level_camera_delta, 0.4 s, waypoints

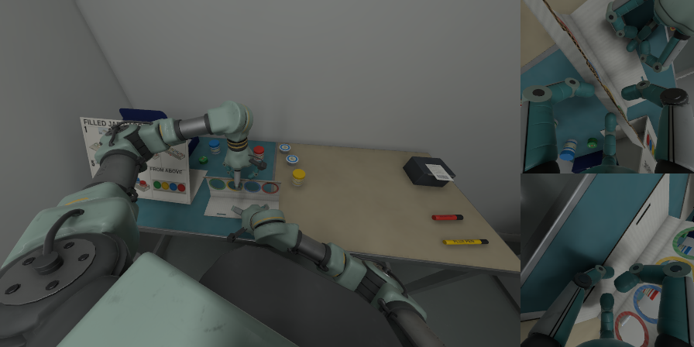R -46 571 332, -29 77 57, -3 -61 79, 11, tips 0 4 144, 16 10 108, -16 9 109. L -67 463 415, 0 100 -2, -10 -2 -100, 46, tips 0 30 133, 29 -11 133, -29 -11 133. Base. Head 26 46. Camera 582, 0 72 69, 100 0 0

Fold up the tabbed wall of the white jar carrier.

R502517500497500499522t500459513i500500500m500500500 L496501456483500502498i497497500m503497500 B500500500
